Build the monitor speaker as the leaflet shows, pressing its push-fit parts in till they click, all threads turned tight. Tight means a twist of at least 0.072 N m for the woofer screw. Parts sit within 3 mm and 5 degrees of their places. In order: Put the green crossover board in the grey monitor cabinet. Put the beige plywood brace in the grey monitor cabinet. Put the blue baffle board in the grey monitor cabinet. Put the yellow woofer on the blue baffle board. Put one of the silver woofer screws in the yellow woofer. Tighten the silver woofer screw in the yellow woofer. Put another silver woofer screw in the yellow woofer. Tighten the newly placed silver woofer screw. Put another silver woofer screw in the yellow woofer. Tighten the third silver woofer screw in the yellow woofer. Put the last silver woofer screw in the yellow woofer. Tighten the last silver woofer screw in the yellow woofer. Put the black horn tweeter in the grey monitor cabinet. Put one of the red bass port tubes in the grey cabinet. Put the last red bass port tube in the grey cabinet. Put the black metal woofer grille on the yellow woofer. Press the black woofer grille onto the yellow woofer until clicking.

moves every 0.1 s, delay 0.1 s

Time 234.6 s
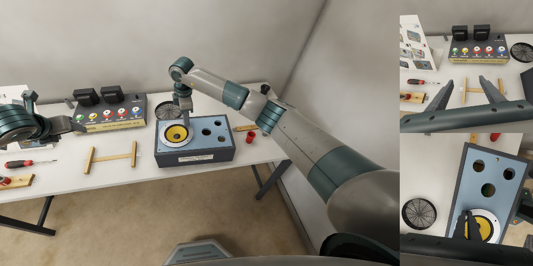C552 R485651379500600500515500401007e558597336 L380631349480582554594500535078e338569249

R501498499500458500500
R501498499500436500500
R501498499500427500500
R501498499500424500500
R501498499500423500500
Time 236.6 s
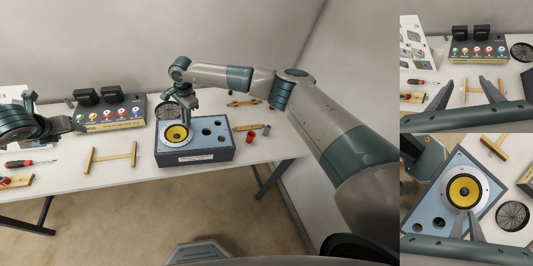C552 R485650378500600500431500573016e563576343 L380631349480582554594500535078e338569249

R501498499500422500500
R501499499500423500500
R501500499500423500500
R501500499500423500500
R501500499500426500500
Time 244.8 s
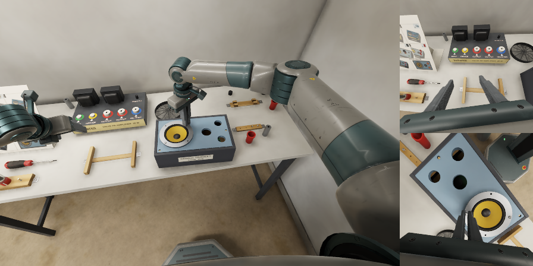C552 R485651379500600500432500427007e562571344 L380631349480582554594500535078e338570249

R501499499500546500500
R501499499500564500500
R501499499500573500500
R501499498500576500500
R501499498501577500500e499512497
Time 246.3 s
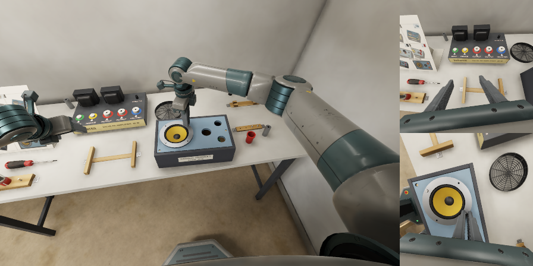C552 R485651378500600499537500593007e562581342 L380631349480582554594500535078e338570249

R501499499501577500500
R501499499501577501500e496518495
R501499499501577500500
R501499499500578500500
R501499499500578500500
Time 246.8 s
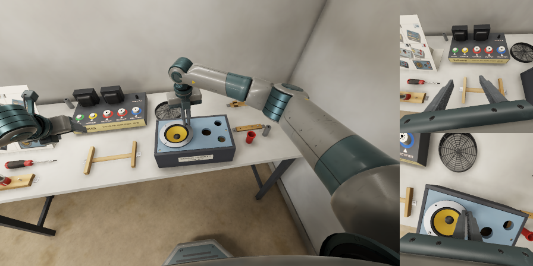C552 R485651378500600500599500515007e562586340 L380631349480582554594500535078e338570249

R501498499500578500500
R501498499500577500500
R501498499500577500500
R501498499500577500500
R501499499501574500500
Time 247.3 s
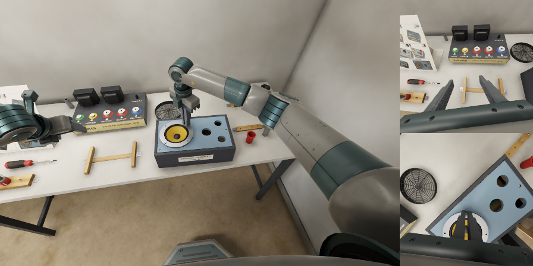C552 R485651378500600500562500422007e560592338 L380631349480582554594500535078e338570249

R501499499501555500500
R501498499500529500510
R501498499500490500509
R501498499500458500500
R501498499500437500500
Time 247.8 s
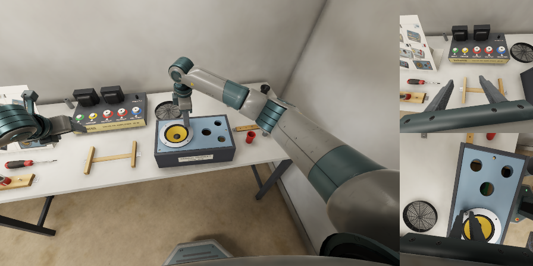C552 R485651379500600500520500402016e559596336 L380631349480582554594500535078e338570249

R501498499500427500500
R501499498500424500500
R502499499500423500500
R501499499500423500500
R501499499500423500500
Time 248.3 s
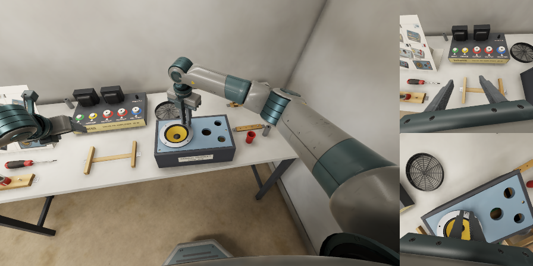C552 R485651378500600500592500462016e561589339 L380631349480582554594500535078e338570249

R501499499499423501500e501489504
R502499499500427500500
R501501499500446501500
R501502499500468500500
hold
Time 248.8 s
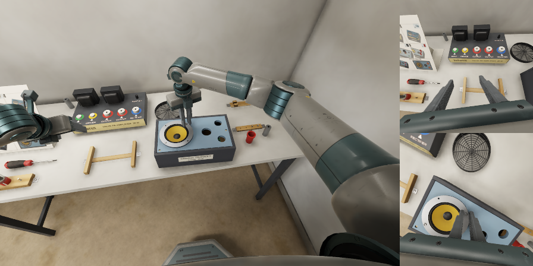C552 R485651378500600500586500551016e562584341 L380631349480582554594500535078e338569249

hold
R501500499
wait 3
R501500499500500500484
hold
hold
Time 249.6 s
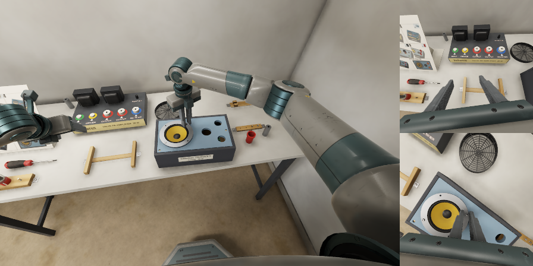C552 R485651379500600500582500557008e562584341 L380631349480582554594500535078e338569249

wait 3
R501500499500504500500
R501500499500523500500
R501500499500546500500
R501500499500565500500
R501500498500574500500
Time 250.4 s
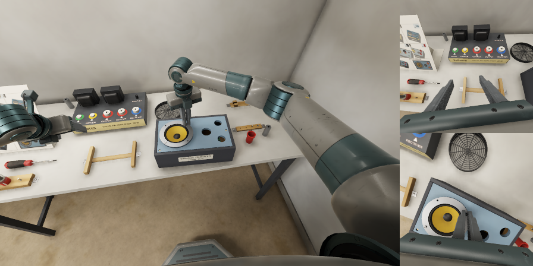C552 R485651379500600500594500534008e562585341 L380631349480582554594500535078e338569249

R501500498500577500500
R501500498500574500500
R501500499500555500500
R501500499500532500500
hold
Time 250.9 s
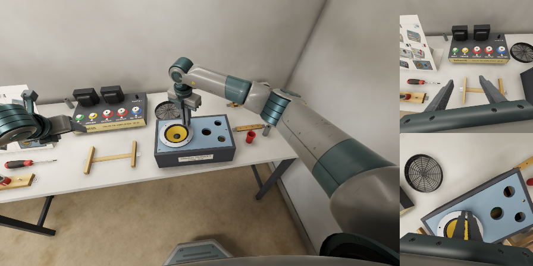C552 R485651379500600500584500445008e561590339 L380631349480582554594500535078e338569249

hold
hold
hold
R501500499500523500500
R501500499500547500500
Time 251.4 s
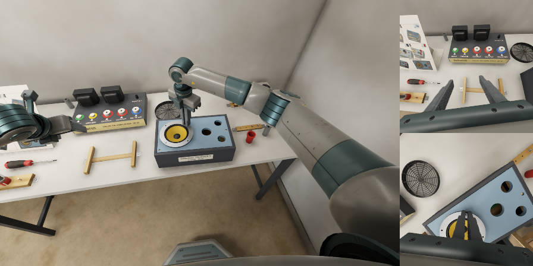C552 R485651379500600500580500439008e561590339 L380631350480582554594500535078e338569249

R501500499500567500500e491518492
R501500499500571500500
R501500499500553500500
R501500499500531500500
R501500499500513500500
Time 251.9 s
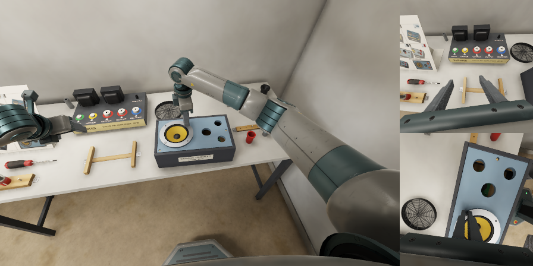C552 R485651379500600500515500401008e559596336 L380631349480582554594500535078e338570249

hold
hold
hold
R501500499500500500510
hold
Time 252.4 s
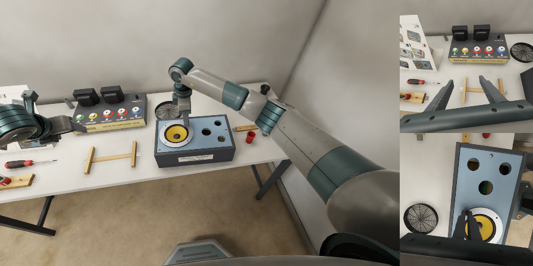C552 R485651379500600500509500400008e558597336 L380631349480582554594500535078e338570249

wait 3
R501498499
R502494500500500500504
R507489501500496500500
R515484502500491500500
R529482505500480500500
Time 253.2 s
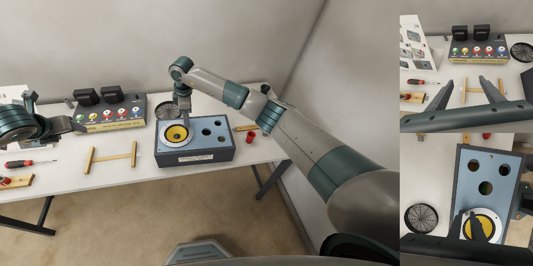C552 R486650379500600500510500401021e559596336 L380631349480582554594500535078e338570249

R543483508500471500500
R557488512500461500500
R565493514500455500500
R571497515500452500500
R572499516500450500500
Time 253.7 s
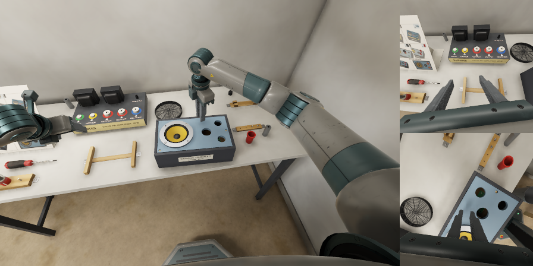C552 R504645383500600500552500415021e573591338 L380631349480582554594500535078e338570249

R573501515500449500500
R573504515500449500500
R573505515500449500500
R572507516500449500500
R571512515500450500500
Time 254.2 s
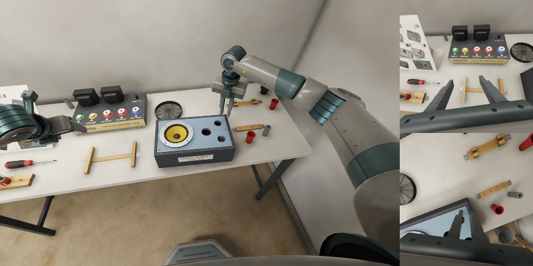C552 R532646389500600500594500467021e595586334 L379631349480582554594500535078e337569249

R568518515500452500500
R565528513500454500500
R562536513500457500500
R556539511500460500500
R550538510500465500500
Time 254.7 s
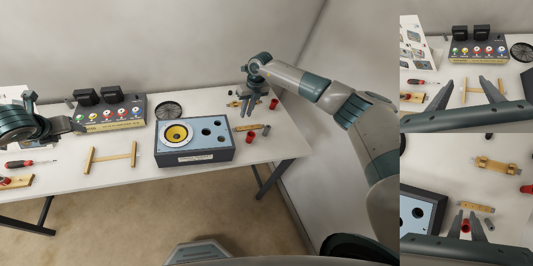C552 R557656395500600500596500529021e609584328 L379631349480582554594500535078e337569249

R539531507500473500500
R528522505501481500500
R516512503501489500500
hold
hold
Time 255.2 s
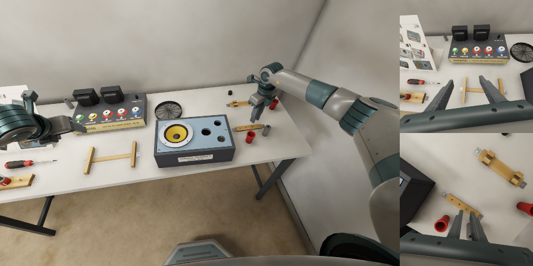C552 R570666398500600500582500557021e613586325 L379631349480582554594500535078e337569249

hold
hold
R500503499
R499508499
R499517498
R498523498
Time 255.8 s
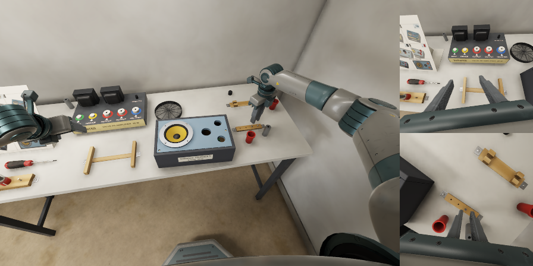C552 R570668398500600500582500558021e613587325 L379631349480582554594500535078e337569249

R498526498
R498524499
R500519499
R501513499
hold
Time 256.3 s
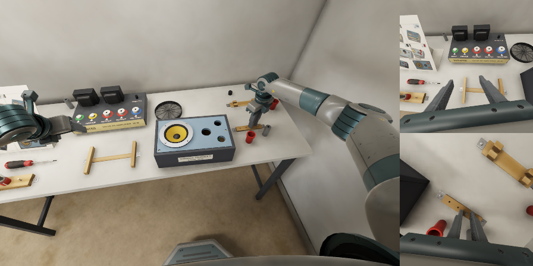C552 R570678398500600500582500558021e610591325 L379631349480582554594500535078e337569249

R500502499
hold
R500499499500500500479
hold
hold
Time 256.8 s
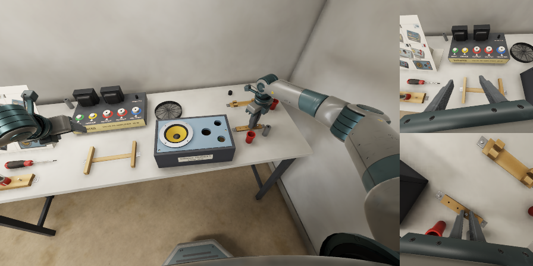C552 R570679398500600500582500558008e609592325 L379631349480582554594500535078e337569249

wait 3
R501498499
R501496499
R500490499
R499484499500499500500
R495474498500495500500
R489464497500490500500
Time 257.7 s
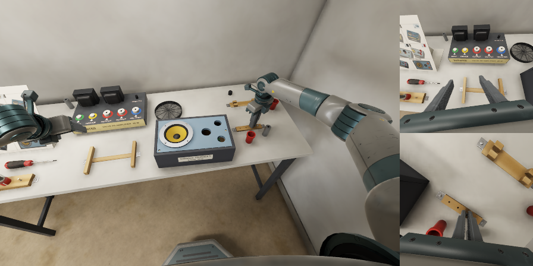C552 R570677398500600500581500558008e610591325 L379631349480582554594500535078e337569249

R480455495500481500500
R471448493500474500500
R463444491500467500500
R459442490500463500500
R456442490499461500500
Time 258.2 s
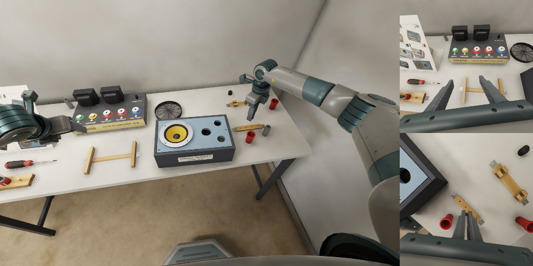C552 R561660397500600501564500577008e611583327 L379631349480582554594500535078e337569249

R455443489499460500500
R451449489499457500500
R447455488500453500500
R442465486500448500500
R437473485500443500500
